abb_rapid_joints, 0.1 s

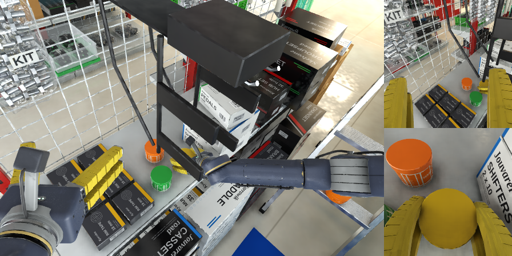R joints 34 2 -61 52 -2 -51 -97, 715 -3 35, 74 3 -67, 4 -100 0, 68. L joints 28 77 -44 125 34 -19 -130, 579 333 470, 81 -50 -30, -53 -85 -1, 110. Camera 280 334 836, 51 -42 -75, -55 -83 9
T_ROB_R: MoveAbsJ [34.4,1.7,-61.5,52.3,-1.5,-51.2,-96.5], vmax, fine, tool0;
T_ROB_R: g_MoveTo 67.8;
T_ROB_L: MoveAbsJ [28.3,77.0,-44.4,124.9,33.6,-19.1,-130.4], vmax, fine, tool0;
T_ROB_L: g_MoveTo 110.1;

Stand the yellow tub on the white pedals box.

T_ROB_R: MoveAbsJ [34.3,3.8,-61.1,57.5,2.0,-53.7,-98.9], vmax, fine, tool0;
T_ROB_R: g_MoveTo 58.4;
